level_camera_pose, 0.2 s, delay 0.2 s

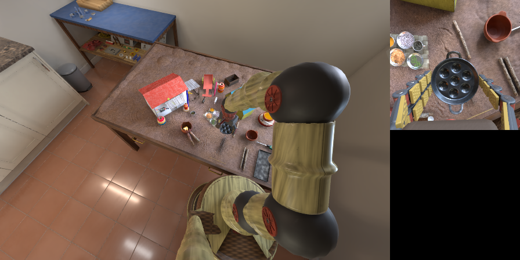R 204 792 435, 15 98 11, 71 -3 -70, 93. Base. Head 4 62. Camera 934, 0 88 47, 100 0 0
R551698359515598511571497430093 B500500500 E500500

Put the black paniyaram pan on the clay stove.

R520698365513599510567499426083 E500499
